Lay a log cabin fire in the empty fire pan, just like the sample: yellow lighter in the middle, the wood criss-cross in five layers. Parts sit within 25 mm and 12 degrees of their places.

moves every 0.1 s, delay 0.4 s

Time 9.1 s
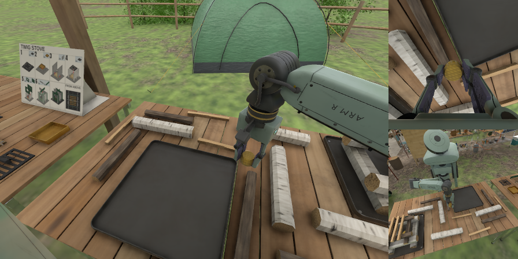C540 R534592327501600500430501571038e590545258

R449507488500502501500e485504543
R449508488e481503544
R454510490500501501500e479505543
R463510492500502501500e480507537
R474510494e486508527
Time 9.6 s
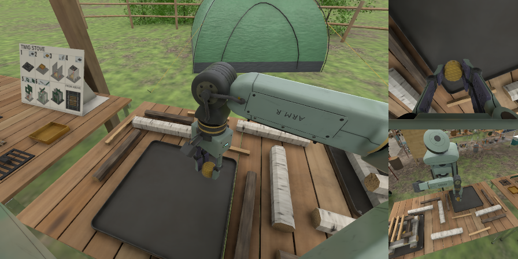C540 R505596320501600500433501574038e584545279

R485508496e492508516
R494505499e497506508
hold
R500500500
hold
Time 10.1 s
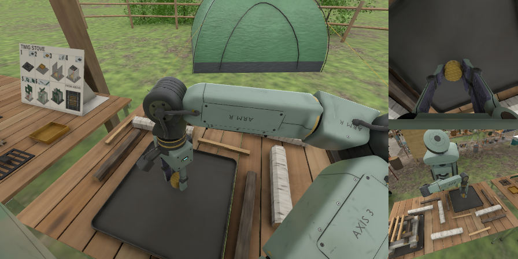C540 R487601316501600500434500575038e575548296

R500500500
R499504501
R498510501
R498514501
R500515501
R500512500
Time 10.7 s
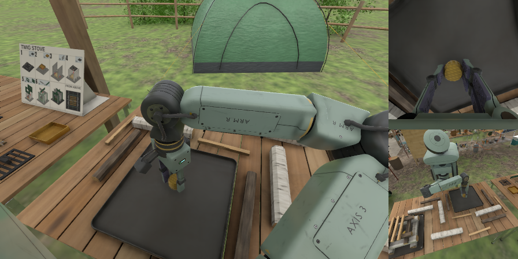C540 R487602317500600500434500575038e575549297

R500508500
hold
hold
R500500500500500500513
hold
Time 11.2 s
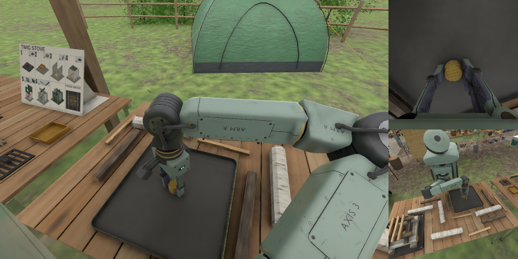C540 R486609317500600500434500575038e575551298

hold
hold
hold
hold
hold
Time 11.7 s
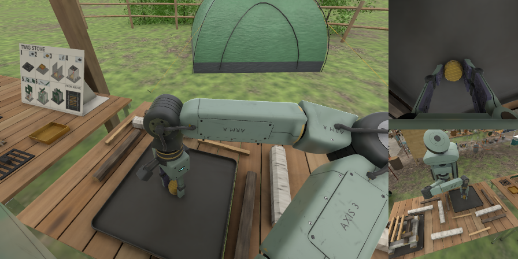C540 R486609317500600500434500575050e575551298

hold
R500492500
R501483500
R505470501500501500500
R512462503500503500504
R528468506500507500500
R544480508499510500500
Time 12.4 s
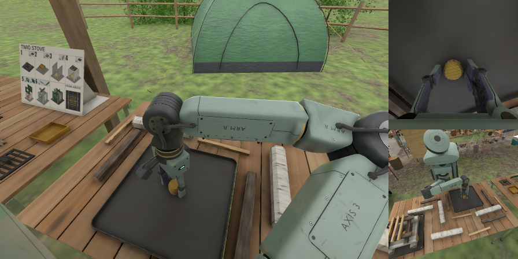C540 R487605317500600500434500575052e575550298

R553488509499512500500
R554492506500512500500
R556494504500513499500e523510455
R556495502500513499500e517497447
R556497499500513499500e513497447
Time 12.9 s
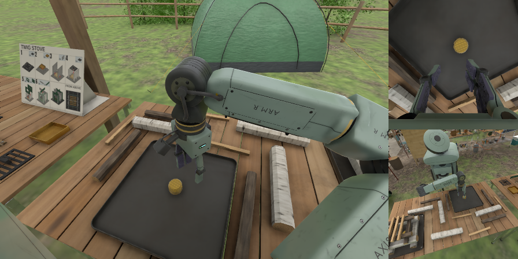C540 R504591320500600500445500584056e584550283

R556497496500513499500e508495447
R555498494500513499500e504494448
R554498491500512499500e503501455
R553499488500512499500e499498455
R553500486500513500500e495494454
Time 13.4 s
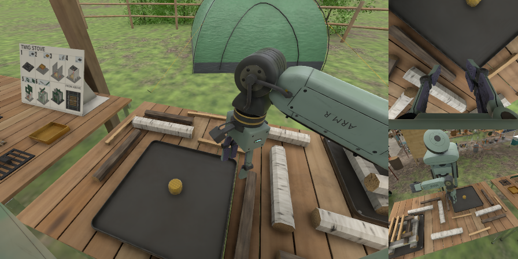C540 R535588320499600500467500594056e593552255

R552499483500513499500e495499459
R551500480500512499500e495504463
R550501477500512499500e489495461
R550501475500513499500e487494462
R548502472500513499500e489501468
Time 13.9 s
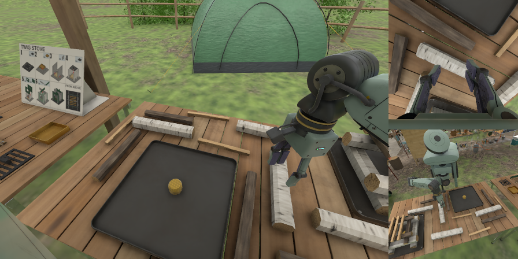C540 R564588313499600500491500600056e592552230

R547504470499512500500e492508471
R544506469499512500500
R542508468500512499500e487500473
R536511470500511499500e484493474
R529513475500510499500e488498481
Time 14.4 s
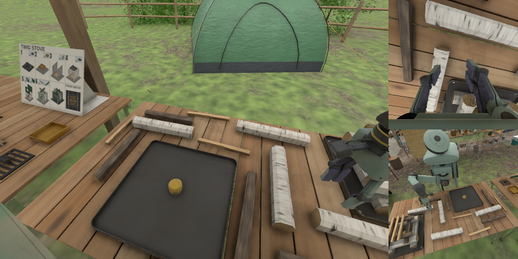C540 R591589298499600500514500599056e587552211

R519514484500507499500
R508512492500504500500
R502506498
hold
R500500500
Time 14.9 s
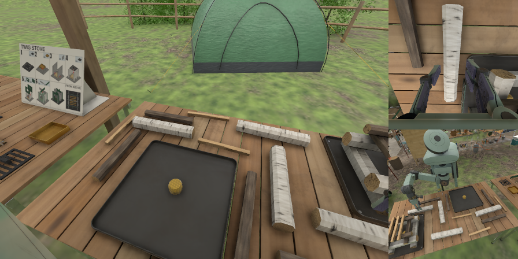C540 R609595283500600500533500594056e581553199

hold
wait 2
R500508500
R500516500
R500524500
R500526500
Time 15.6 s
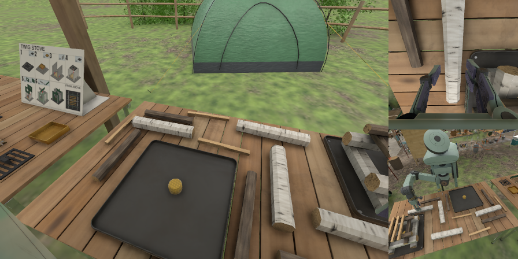C540 R609596283500600500534500594056e581554199

R500520500
R501511500500500499479
R500505500
R500503500500500500500
hold
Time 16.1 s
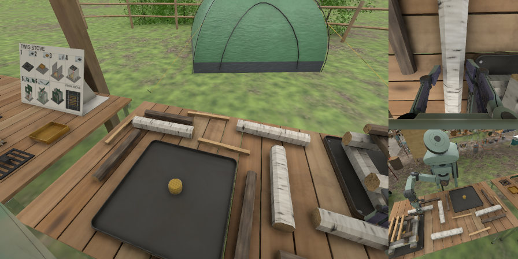C540 R609608283500600500534500594056e582559197

R500501500
hold
hold
hold
R500493500
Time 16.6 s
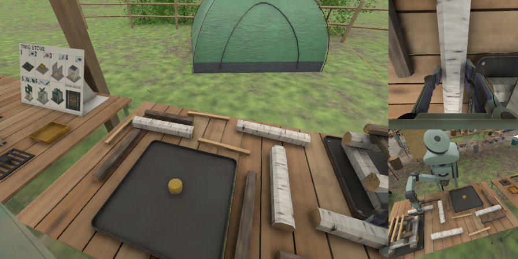C540 R609609282500600500534500594044e582560197

R498484501500501500500
R494470503500507500500
R487461505500513500500
R477463510500516500500
R467471515500517500500
R459483518500518500500e499483510
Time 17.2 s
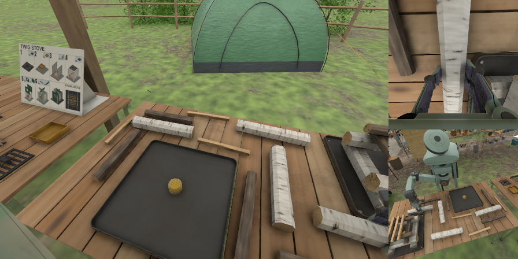C540 R608604283500600500536500593043e581556198

R455493518500519501500e503492511
R454499518500518501500e507499514
R453500517500518501500e508499516
R452500516500518501500e510500519
R452500515500519500500e511500521
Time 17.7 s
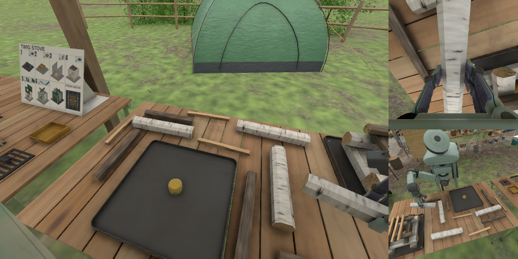C540 R592590290501600500564499577043e580546203

R452501514501519501500e511502525
R453500513501518501500e507495525
R452500512500518501500e507493529
R451500512500518501500e508495535
R452500511500518501500e510501540
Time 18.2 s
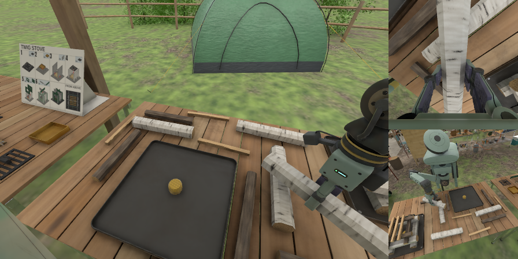C540 R566590299501600499587499549043e585545214

R452500510500519501500e510504546
R451500509501519500500e505498547
R450501508501518500500e501495550
R450504506500518501500e499500554
R452508506500519501500e497505558
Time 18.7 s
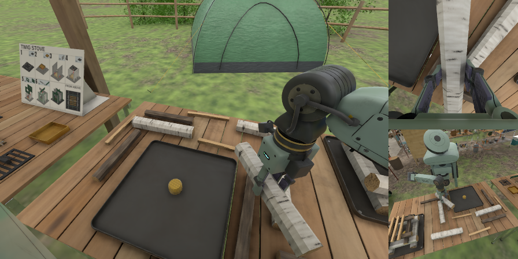C540 R540590305500600499599500516043e589543234

R462515504500517501500e497510550
R471520502500514501500e498515542
R485518502500510501500e500515526
R494513501500506501500e502513513
R499506500e502508504
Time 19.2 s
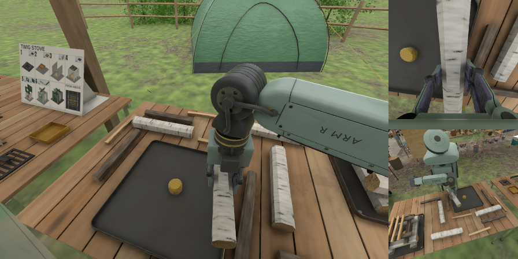C540 R514593309501600500598499481043e588543263

hold
hold
hold
R499504499
R499510499
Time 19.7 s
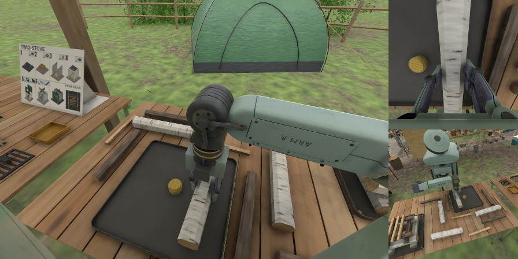C540 R508601310500600500595500468043e589548270

R500514499
R500514500
R500511500
R500506500
R500502500
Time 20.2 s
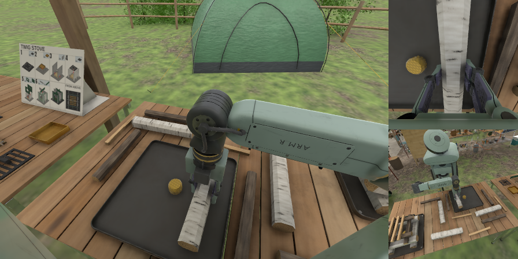C540 R508605310500600500595500468043e589549271

hold
hold
R500499500
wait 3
R500500500500500500512
hold
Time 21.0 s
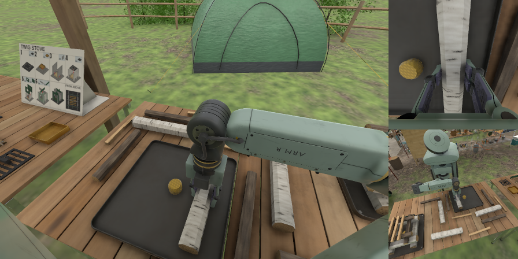C540 R508608310500600500595500468043e589550271

hold
hold
hold
hold
hold
hold
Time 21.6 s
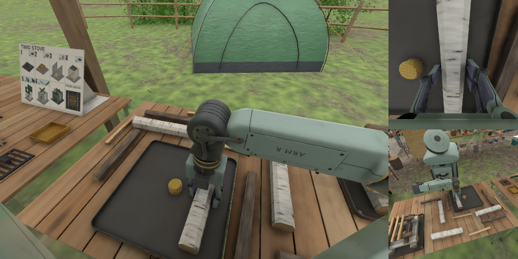C540 R508608310500600500595500468056e589550271

R500493500
R500483499
R502469500
R507458501500500500512
R522462504
R539472508e511512477
R550485511e513518472
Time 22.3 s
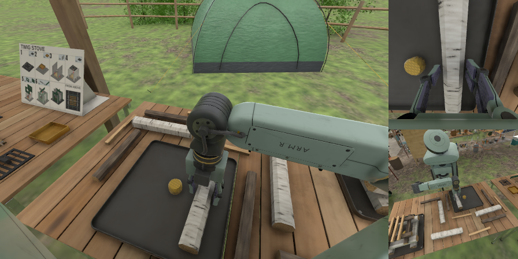C540 R508601310500600500595500468056e589548269

R554495511e510510463
R555502511e507506462
R555506511e503501464
R555509511e501501469
R555510511e499498472
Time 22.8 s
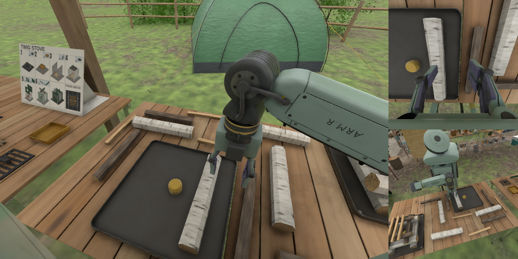C540 R528588314499600500595501468068e593551255

R548512509e499500480
R540513508
R527513506
R514512503
R505507501
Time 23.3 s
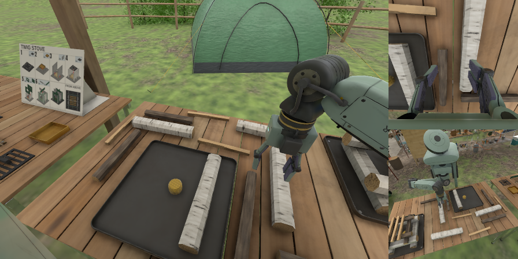C540 R557592319499600499595501468068e594552239

hold
hold
hold
R501507500
R502516499
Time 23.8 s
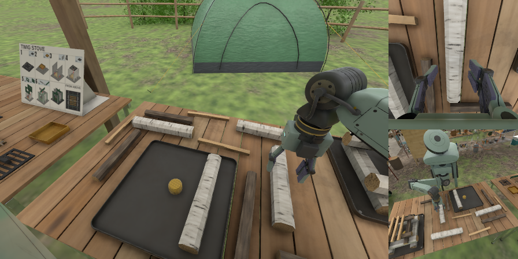C540 R565596321499600500595500468068e595556238

R501524499500501500500
R500527499500501500467
R500521500
R500513500
R500506500
hold
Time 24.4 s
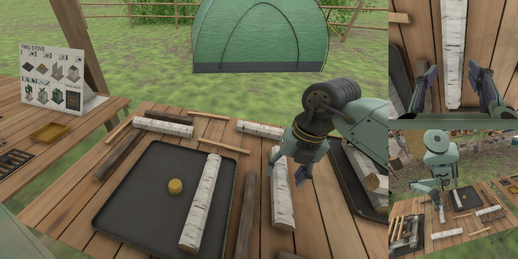C540 R565604320500600500595500467068e596560237

hold
hold
hold
R500492500
R499483500
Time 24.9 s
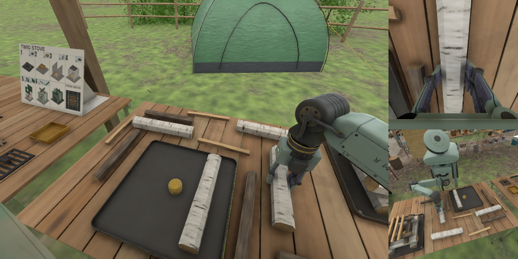C540 R565609320500600500595500467044e596561236

R493471500
R485462500
R472464501
R460471502
R453481501
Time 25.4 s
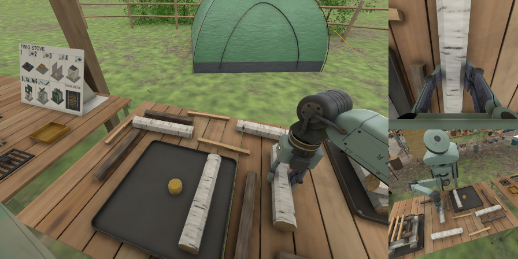C540 R565605320500600500594500467043e595558237

R451488501
R449493502
R449496502e494493535
R448498501e495500542
R449500501e492503546
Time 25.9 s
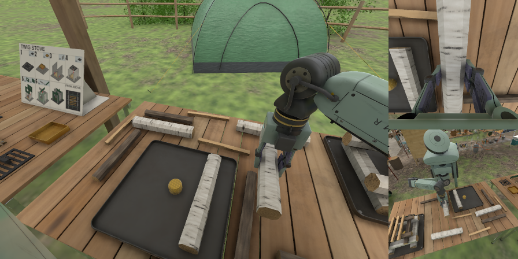C540 R545589321500600500594500467043e591545247

R449501501e488501547
R448502502e484502550
R450503502e480500548
R449505501e475502550
R448505501e471505552
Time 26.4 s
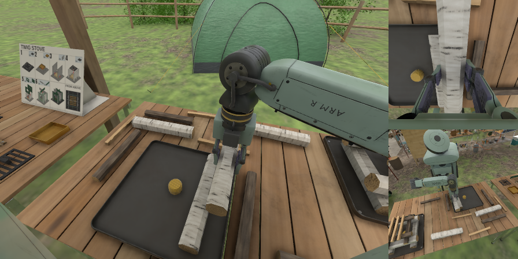C540 R517588322500600500594500467043e586542270

R449506502e467511553
R449508502e464505545
R451512501e462505540
R457514501e465512537
R467516501e472511527
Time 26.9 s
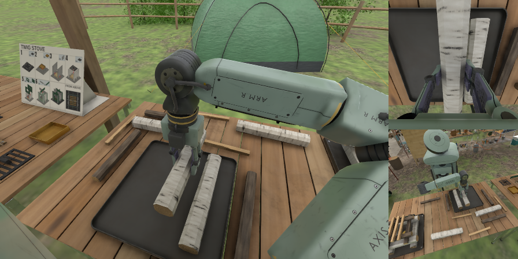C540 R489591323501600500594499467043e572544298

R480516501
R491512501
R498506501
R500501500500499500500
hold
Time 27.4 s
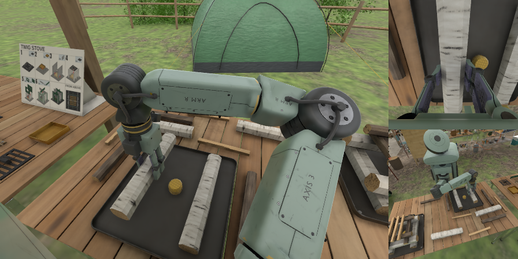C540 R466599323500600500594499467043e555548315

hold
R500504500
R499509501
R499514501
R500515500
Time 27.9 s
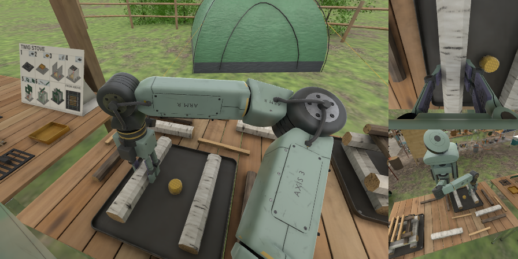C540 R465601324500600500595500468043e555549316

R500511500
R500505500
R500502500
hold
hold
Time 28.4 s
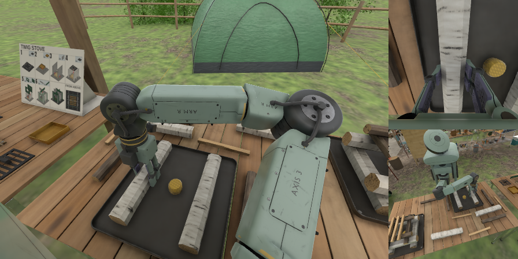C540 R465607324500600500595500468043e555551317

R500500500500500500512
hold
hold
hold
hold
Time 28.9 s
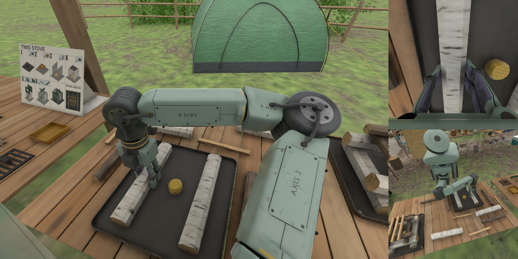C540 R465609324500600500595500468044e555551317

hold
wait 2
R500493500
R500483500
R502469501
R506458503500499500512e501487493
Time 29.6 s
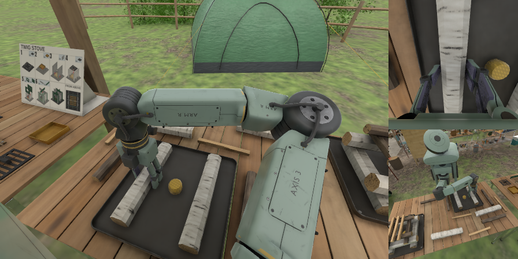C540 R465609324500600500595500468056e555551317

R518460508500493500500e511496491
R532469515500486500500e520506488
R543479520500483500500e526515487
R547486522500482499500e529510481
R548492523500482499500e529501474
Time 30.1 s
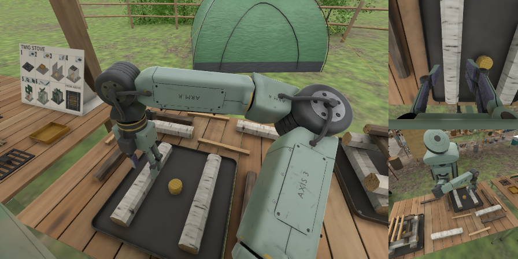C540 R468592326500600500596500472061e557547313

R549494523500482499500e527495470
R549497523500482499500e524500474
R549498523500482500500e521501475
R549500523500481500500e518502477
R548501523500482499500e514498478
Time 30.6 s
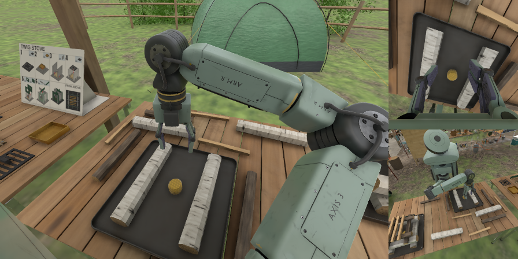C540 R494584337500600500600500506068e572550301

R548502523501482499500e512500482
R549502523501482499500e510497482
R549503523500482499500e508501487
R549504523500481499500e507506492
R547505523501482500500e504500493
